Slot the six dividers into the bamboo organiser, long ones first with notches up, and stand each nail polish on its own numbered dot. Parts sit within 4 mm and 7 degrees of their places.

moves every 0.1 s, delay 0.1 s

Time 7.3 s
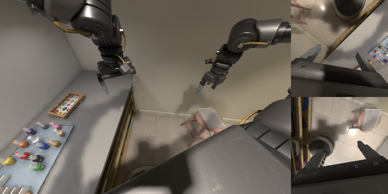C547 R588598351500600500592500540110e628510309 L473571325500600500408500460110e438479270 E477548

B500500482
B500500482
B500500482
B500500482
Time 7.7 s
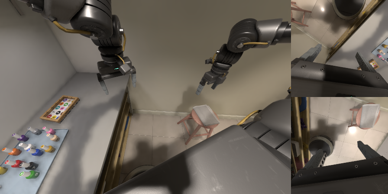C547 R588598351500600500592500540110e627510309 L473571325500600500408500460110e438479270 E477548

B500500482
B500500483
B500500484
B500500485
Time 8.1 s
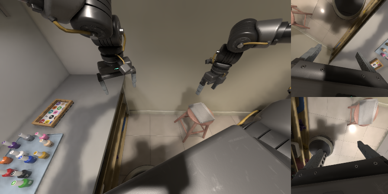C547 R588598351500600500592500540110e628510309 L473571325500600500408500460110e438479270 E477548

B500500485
B500500486
B500500487
B500500489
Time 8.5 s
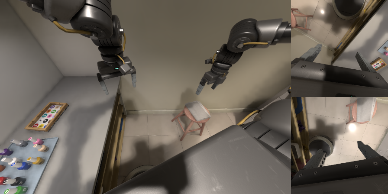C547 R588598351500600500592500540110e628510309 L473571325500600500408500460110e438479270 E477548

B500500490
B500500491
B500500492
B500500494
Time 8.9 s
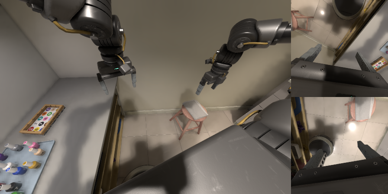C547 R588598351500600500592500540110e628510308 L473571325500600500408500460110e438479270 E477548

B500500496
B500500497
hold
hold
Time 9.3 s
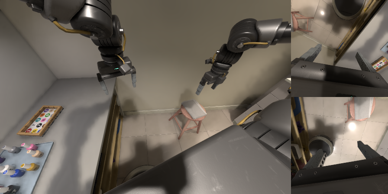C547 R588598351500600500592500540110e628510308 L473571325500600500408500460110e438479271 E477548

hold
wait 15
B497500500
B486500500
B471500500
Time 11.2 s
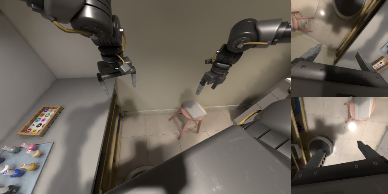C547 R588598351500600500592500540110e628510308 L473571325500600500408500460110e438479270 E477548

B457500499
B452500499
B454500499
B466500499
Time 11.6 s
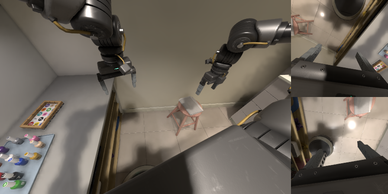C547 R588598351500600500592500540110e628510308 L473571325500600500408500460110e438479271 E477548

B483500499
hold
hold
hold
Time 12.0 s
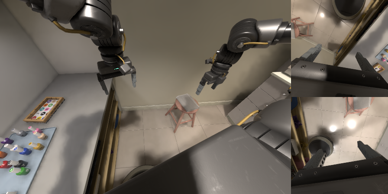C547 R588597351500600501592500540110e628510309 L473571326500600500408500460110e438479271 E477548

hold
hold
hold
hold
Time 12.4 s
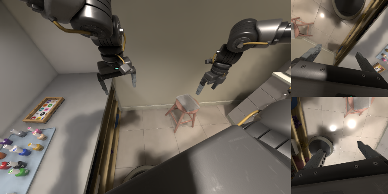C547 R588597351500600500592500540110e628510309 L473571326500600500408500460110e438479271 E477548

hold
hold
hold
B500500497
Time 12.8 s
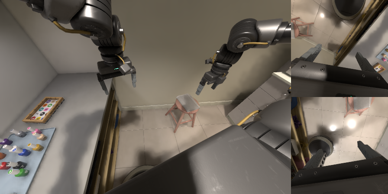C547 R588598351500600500592500540110e628510308 L473571325500600500408500460110e438479270 E477548

B500500486
B500500468
R502500500 L502500500 B500500451
B500500440
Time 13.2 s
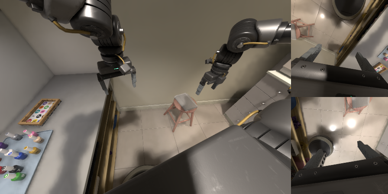C547 R588597351500600500592499540110e630510306 L473571325500600500408500460110e439479272 E477548

R503500498 B500500435
B500500437
L499500500 B500500447
B500500461
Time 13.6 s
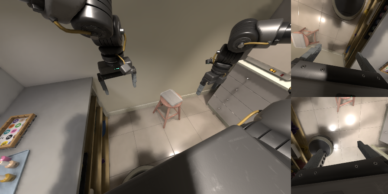C547 R588598351500600500592500540110e628510308 L473571325500600500408500460110e438479271 E477548

B500500479
R498500501 L498500500 B503500494
R497500501 L497500500 B511500501
B522500501
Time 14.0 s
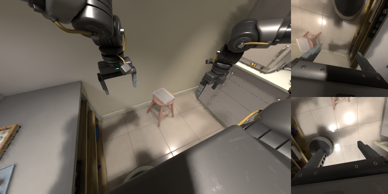C547 R588598351500600500592500540110e628510308 L473571326500600500408500460110e438480271 E477548

B533500501
B543500501
B552500501
B559500500
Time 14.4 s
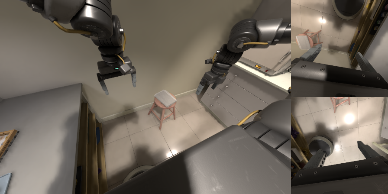C547 R588598351500600501592500540110e628510309 L473571326500600500408500460110e438479271 E477548

B563500500
B566500500
B568500500
B567500500
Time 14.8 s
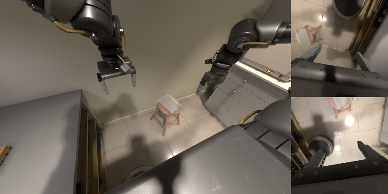C547 R588598351500600500592500540110e628510308 L473571326500600500408500460110e438479271 E477548

B564500500
B559500500
B553500500
B545500500
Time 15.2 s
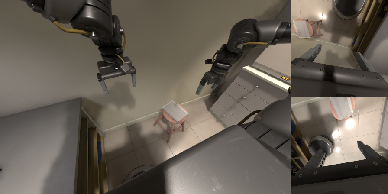C547 R588598351500600500592500540110e628510307 L473571325500600500408500460110e438479270 E477548

B535500500
B524500500
B513500501
B504500503
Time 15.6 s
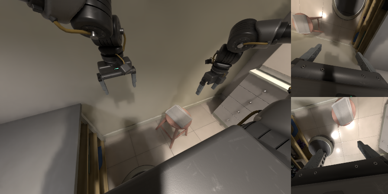C547 R588598350500600500592500540110e629510307 L473571325500600499408500460110e439479270 E477548

B500500509
B499500520
L498500500 B500500532
R497500502 B500500542
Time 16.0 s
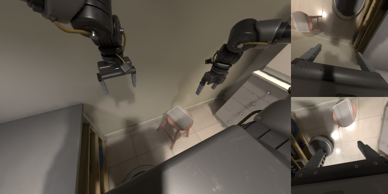C547 R588598351500600500592500540110e627510309 L473571326500600500408500460110e437479271 E477548

B500500550
R498499500 B500500559
R499499499 L499499498 B500500566
B500500571
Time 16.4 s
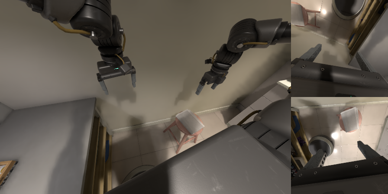C547 R588598351500600500592500540110e628510308 L472571325500600500408500460110e438479270 E477548

B500500576
B500500579
R499500500 B500500582
B500500582
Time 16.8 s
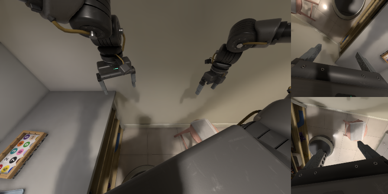C547 R588598351500600500592500540110e628510308 L472571325500600500408500460110e438479270 E477548

B500500580
B500500578
L500500499 B500500574
B500500569
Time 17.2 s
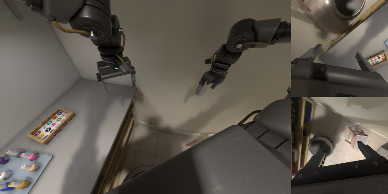C547 R587598351500600500592500540110e628510309 L472571325500600500408500460110e438479271 E477548

B500500562
R501499499 B500500554
B500500545
B500500535
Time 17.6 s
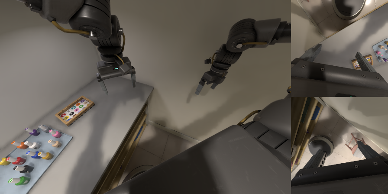C547 R588598351500600500592500540110e628510308 L472571325500600500408500460110e438479270 E477548

L502499500 B500500525
R501500499 B500500514
R502500499 L502500500
hold
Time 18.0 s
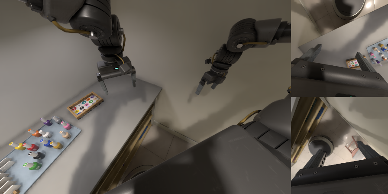C547 R588597351500600500592500540110e628510309 L473571325500600500408500460110e438479270 E477548

hold
hold
hold
E501500
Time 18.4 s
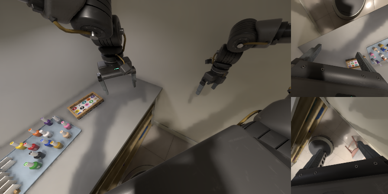C547 R588598351500600500592500540110e628510308 L473571325500600500408500460110e438479271 E477548

E514500
E542500
E575500
E601500
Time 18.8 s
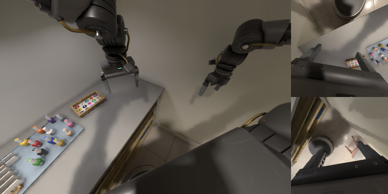C547 R594598346500600500594500535110e632510301 L478571327500600500406500465110e440479274 E480548

E607500
E591500
E559500
hold
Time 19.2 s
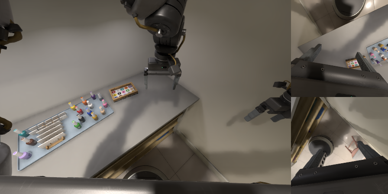C547 R635598297500600500600500494110e651510241 L520571327500600500400500507110e465479294 E504548

hold
hold
hold
hold
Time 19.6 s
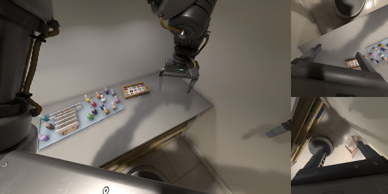C547 R641598283500600500599500484110e651510225 L531571324500600500401500517110e472479297 E510548

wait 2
B506500494
B514500486
B516500484
B509500491
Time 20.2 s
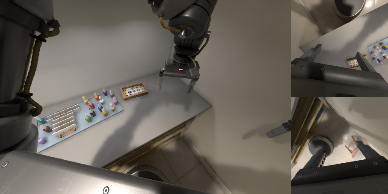C547 R641597283501600500599500484110e652510226 L531571325500600500401500517110e471479297 E510548

hold
hold
hold
hold
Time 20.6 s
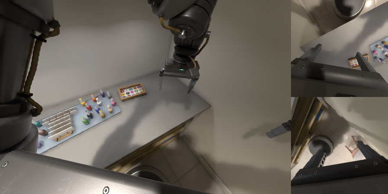C547 R641597283500600500599500484110e651510226 L531571325500600500401500517110e472479298 E510548

hold
hold
hold
hold
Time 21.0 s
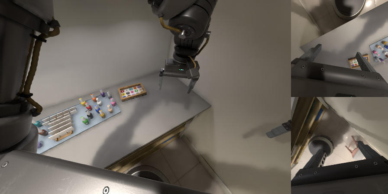C547 R641598283500600500599500484110e651510225 L531571324500600500401500517110e471479297 E510548

hold
L498500500500500500460
L492501501499497500460
L482501502499494500460
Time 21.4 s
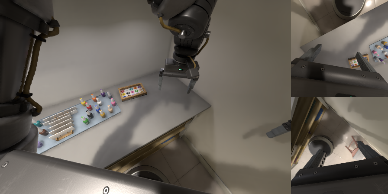C547 R641598283500600500599500484110e651510225 L530571324500600500401500517110e472479298 E510548

L467505502499489500460
L454511502498485500460
L447515502497482500460
L445517503497481500460
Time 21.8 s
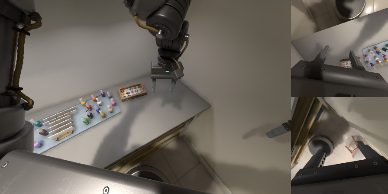C547 R641598283500600500599500484110e651510225 L516574325500600497400500499057e461478302 E510548

L446518503497480500468
L446518502497480500500
L447517502497480499500
L446517502497480499500e443519515
